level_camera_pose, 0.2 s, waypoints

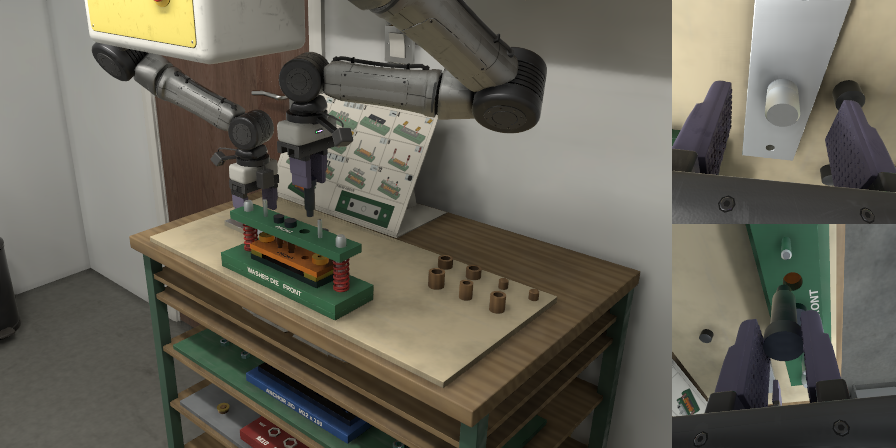R -52 404 1154, 0 100 0, -68 0 -74, 25. L -180 565 1415, 0 100 0, 71 0 71, 66. Base. Camera 635, 0 39 92, 100 1 0
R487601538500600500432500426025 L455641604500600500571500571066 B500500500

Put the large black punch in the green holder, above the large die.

R485606538500600500431500427015
